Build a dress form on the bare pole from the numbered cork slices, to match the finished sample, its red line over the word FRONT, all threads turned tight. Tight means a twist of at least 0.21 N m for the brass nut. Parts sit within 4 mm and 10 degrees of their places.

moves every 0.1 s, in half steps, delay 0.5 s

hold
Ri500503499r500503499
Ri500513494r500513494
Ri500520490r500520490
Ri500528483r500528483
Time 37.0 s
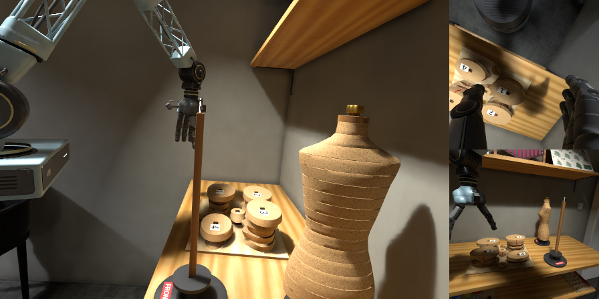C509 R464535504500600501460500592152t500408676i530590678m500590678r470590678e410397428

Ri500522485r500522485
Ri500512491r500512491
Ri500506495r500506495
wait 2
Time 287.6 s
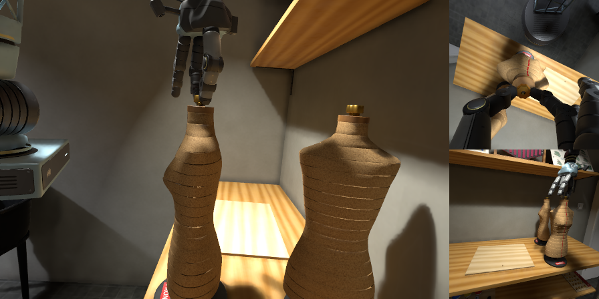C509 R488491375500600500461500592022t500475676i530607670m500520678r470608669e380384389

R500500502500562500500r500496502
R500498502500582500500i500497501r500495503
R500498502500586500500
R500500502500586500500
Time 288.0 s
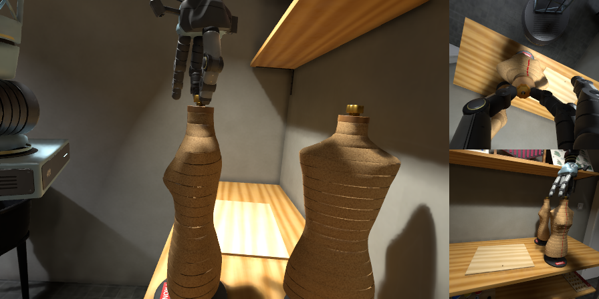C509 R488491375500600500461500592022t500475676i530599675m500520678r470602673e380384389

R500500502500588500500
R500498500500588500500
R500498500500586500500
R500500502500586500500
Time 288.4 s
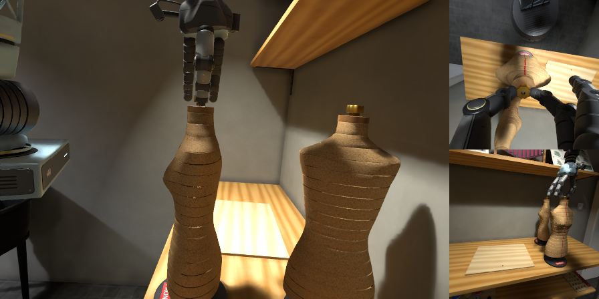C509 R488491375500600500495500600022t500474676i530595676m500520678r470600674e380384389

R500500502500586502500
R500498502500588502500
R500500502500588500500
R500498500498586500500
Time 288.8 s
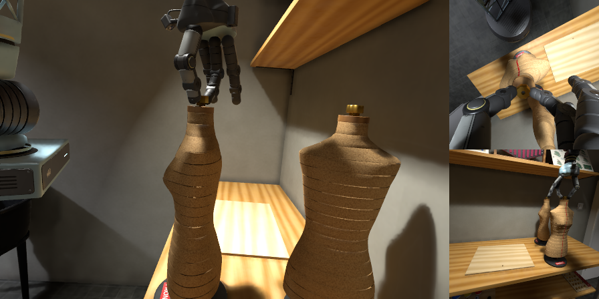C509 R488491375500600501553499585022t500474676i530594676m500520678r470597676e380384390

R500498500498586500500
R500500502500586500500
R500498502500586500500
R500500500500586500500
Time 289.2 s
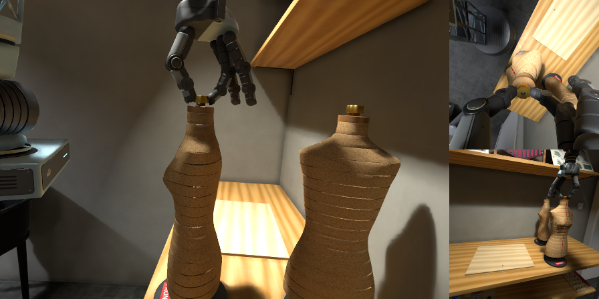C509 R488491375500600501592500539022t500474676i530594676m500520678r470597676e381384390

R500500502500588500500
R500498502500588500500
R500500500500586500500
R500500502500586500500
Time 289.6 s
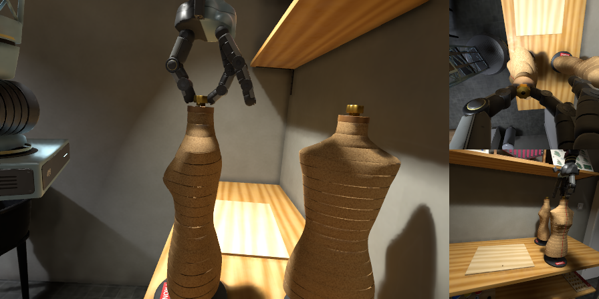C509 R488491375500600500598500480022t500475676i530594676m500520678r470597676e381384390

R500498502500586500500
R500500502500586500500
R500500502500586500500
R500498500500588500500
